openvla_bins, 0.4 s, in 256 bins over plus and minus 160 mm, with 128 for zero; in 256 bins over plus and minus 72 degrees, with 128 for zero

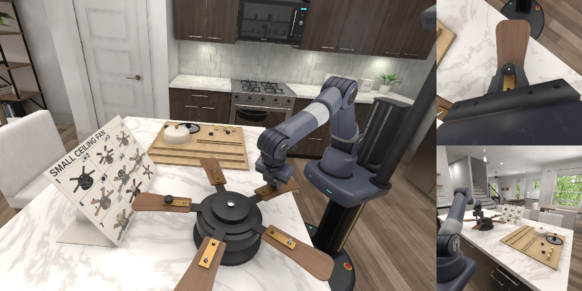R 199 134 768, 21 63 75, 79 34 -51, 27. Base. Camera 614, 7 -88 -47

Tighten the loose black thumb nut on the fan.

131 129 129 126 61 93 85 128 128 128
